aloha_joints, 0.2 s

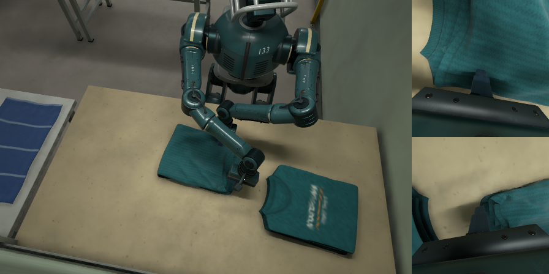R joints 84 -9 -98 52 -106 84 67, 553 53 853, 21 -18 -96, -8 -98 17, 0. L joints 98 2 -117 109 -105 65 107, 352 -42 825, 22 -2 -98, -8 -100 0, 0. Torso joints 361. Base. Camera 924 1 1934, -47 -9 -88, -20 98 1
[1.709, 0.031, -2.048, 1.904, -1.829, 1.137, 1.869, 0.00, 1.465, -0.159, -1.712, 0.911, -1.858, 1.473, 1.175, 0.00, 0.361, 0.000, 0.000, 0.000]

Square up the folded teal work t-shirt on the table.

[1.709, 0.031, -2.049, 1.904, -1.830, 1.137, 1.869, 0.00, 1.483, -0.100, -1.690, 0.998, -1.848, 1.467, 1.201, 0.00, 0.361, 0.000, 0.000, 0.000]
